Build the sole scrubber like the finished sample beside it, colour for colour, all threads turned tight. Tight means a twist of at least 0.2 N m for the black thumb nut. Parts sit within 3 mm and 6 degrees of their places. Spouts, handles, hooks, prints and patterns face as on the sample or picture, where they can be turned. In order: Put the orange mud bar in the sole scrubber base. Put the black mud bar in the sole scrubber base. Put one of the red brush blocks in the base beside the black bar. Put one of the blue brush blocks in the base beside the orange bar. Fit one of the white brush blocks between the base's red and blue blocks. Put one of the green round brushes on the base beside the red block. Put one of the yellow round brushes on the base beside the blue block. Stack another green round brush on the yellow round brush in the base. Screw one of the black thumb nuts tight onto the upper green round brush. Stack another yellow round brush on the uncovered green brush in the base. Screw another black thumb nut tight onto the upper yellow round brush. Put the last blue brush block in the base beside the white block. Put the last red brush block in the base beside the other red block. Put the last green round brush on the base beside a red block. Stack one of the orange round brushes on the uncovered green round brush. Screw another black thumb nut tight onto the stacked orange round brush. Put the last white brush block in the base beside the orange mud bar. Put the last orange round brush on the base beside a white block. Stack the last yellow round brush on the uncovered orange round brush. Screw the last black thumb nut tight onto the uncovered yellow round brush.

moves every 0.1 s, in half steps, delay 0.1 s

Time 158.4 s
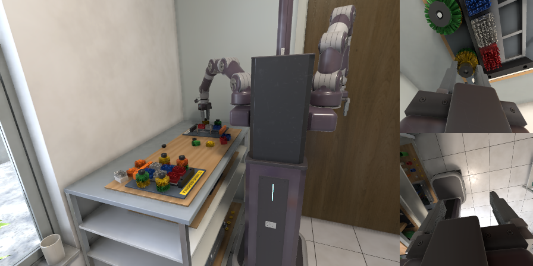C518 R683577541500600500593500463094e662458517 L504603648500600501425501434037e524504596

L501496498500398500500
L501498498500398500500
L501498498500398500500
L501498498500398500500
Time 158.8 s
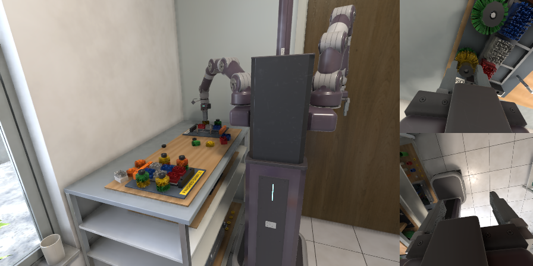C518 R683577541500600500593500463094e662458517 L504602648500600501492501400037e524504596

L501498498500398500500
L501498498500398500500
L501496498500398500500
L501496498500398500500
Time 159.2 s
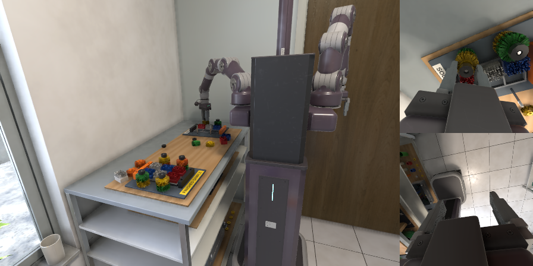C518 R683577541500600500593500463094e662458517 L504603648500600501565501424037e524503596

L499498498500398500500
L499498498499398498500
L501498498499398498500
L501498498500398500500
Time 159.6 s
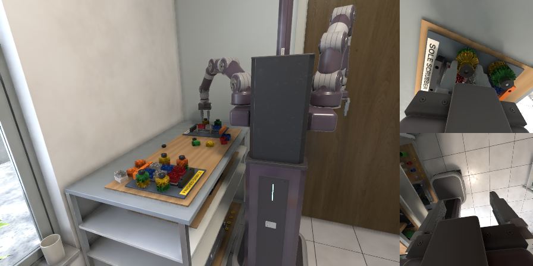C518 R683577541500600500593500463094e662458517 L504602648500600501600500493037e524504596

L501496498500398500500
L501496498500398500500
L499498498500398500500
L499498498500398500500
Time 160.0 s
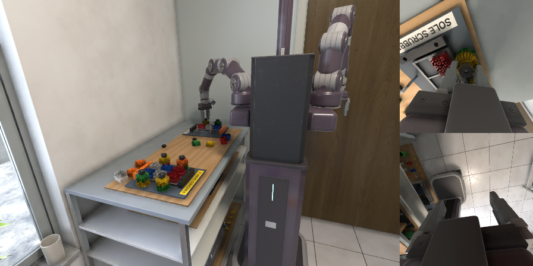C518 R683577541500600500593500463094e662458517 L505602648500600501576499565037e524503596

L501496498500398500500
L501496498500398500500
L501498498500398500500
L499498498500398500500
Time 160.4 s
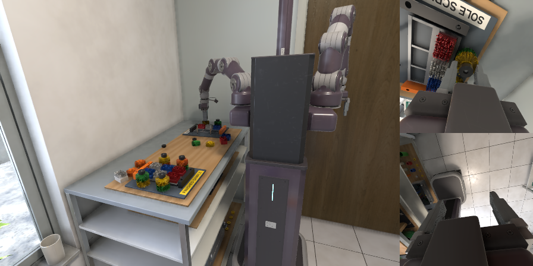C518 R683577541500600500593500463094e662458517 L504602648500600500507500600037e524504596

L499498498500398500500
L501496498500398500500
L501496498500398500500
L501498498501398502500
